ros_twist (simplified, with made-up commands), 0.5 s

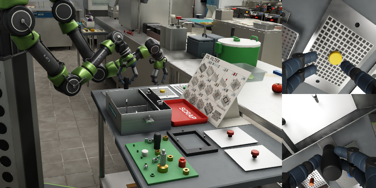R 423 219 141, -6 2 -100, -99 -11 5, 19, tips 0 -18 144, 12 17 146, -12 20 147. L 562 484 72, 0 0 -100, 59 81 0, 36, tips 0 27 145, 12 -26 147, -12 -26 147. Base. Camera 831 -1370 650, -19 92 -33, 98 21 2

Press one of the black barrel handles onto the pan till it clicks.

right_twist: {linear: {x: 0.001, y: 0.000, z: -0.005}, angular: {x: 0.00, y: 0.00, z: 0.00}}
right_gripper: {position: 0.004}
right_thumb: {thumb_x: 0.000, thumb_y: -0.008, thumb_z: 0.008}
right_index: {index_x: 0.000, index_y: 0.008, index_z: 0.006}
right_middle: {middle_x: 0.000, middle_y: 0.006, middle_z: 0.004}
left_twist: {linear: {x: 0.000, y: 0.000, z: 0.000}, angular: {x: 0.00, y: 0.00, z: 0.00}}
left_gripper: {position: 0.037}
left_thumb: {thumb_x: 0.000, thumb_y: 0.000, thumb_z: 0.000}
left_index: {index_x: 0.000, index_y: 0.000, index_z: 0.000}
left_middle: {middle_x: 0.000, middle_y: 0.000, middle_z: 0.000}
cmd_vel: {linear: {x: 0.000, y: 0.000}, angular: {z: 0.000}}
